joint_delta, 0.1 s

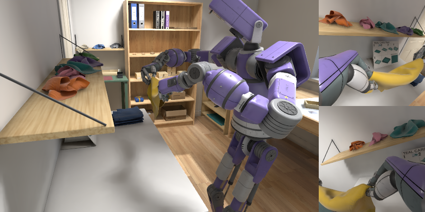R joints 58 82 -49 115 119 -28 28, 453 -208 1188, 5 84 -54, 100 0 9, 0, tips 14 36 125, 21 49 125, 3 45 125, -13 47 122. L joints 69 51 -48 118 80 -57 59, 440 42 1184, -18 -69 -70, -97 24 0, 0, tips 15 -38 125, 21 -51 126, 5 -44 124, -13 -47 121. Torso joints 525. Base. Camera 725 930 1460, -26 -91 -33, -96 27 2

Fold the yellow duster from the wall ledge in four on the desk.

R439484513473616519381500t505537481i498479490m503491495 L570481469506457426541500t505463480i497522489m500508495r500499500
